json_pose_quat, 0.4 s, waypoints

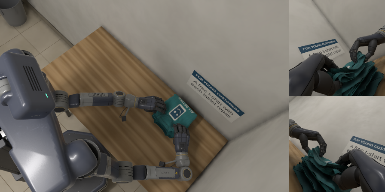R 547 -285 876, 48 66 -57, 34 46 82, 3, tips 17 42 122, 22 60 126, 5 60 125, -13 56 122, -28 55 109. L 543 -173 882, 55 -62 -56, -37 42 -83, 11, tips 15 -35 124, 21 -61 125, 4 -61 125, -13 -60 121, -27 -62 109. Base. Camera 96 -394 2163, 31 25 -92, 79 -61 10
{"right": {"position": [0.547, -0.285, 0.876], "rotation": [0.142, 0.274, 0.844, 0.440], "gripper": 0.003, "thumb": [0.017, 0.042, 0.122], "index": [0.022, 0.060, 0.126], "middle": [0.005, 0.060, 0.125], "ring": [-0.013, 0.056, 0.122], "little": [-0.028, 0.055, 0.109]}, "left": {"position": [0.543, -0.173, 0.882], "rotation": [0.168, -0.316, 0.824, -0.439], "gripper": 0.011, "thumb": [0.015, -0.035, 0.124], "index": [0.021, -0.061, 0.125], "middle": [0.004, -0.061, 0.125], "ring": [-0.013, -0.060, 0.121], "little": [-0.027, -0.062, 0.109]}, "base": [0.000, 0.000, 0.000]}

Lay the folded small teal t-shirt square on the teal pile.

{"right": {"rotation": [0.141, 0.275, 0.844, 0.439], "gripper": 0.000, "thumb": [0.019, 0.065, 0.111], "index": [0.020, 0.042, 0.118], "middle": [0.004, 0.052, 0.121], "ring": [-0.012, 0.054, 0.122], "little": [-0.028, 0.056, 0.109]}, "left": {"position": [0.545, -0.175, 0.887], "gripper": 0.029, "thumb": [0.015, -0.021, 0.124], "index": [0.021, -0.068, 0.125], "middle": [0.004, -0.068, 0.125], "ring": [-0.013, -0.068, 0.121], "little": [-0.028, -0.070, 0.109]}}
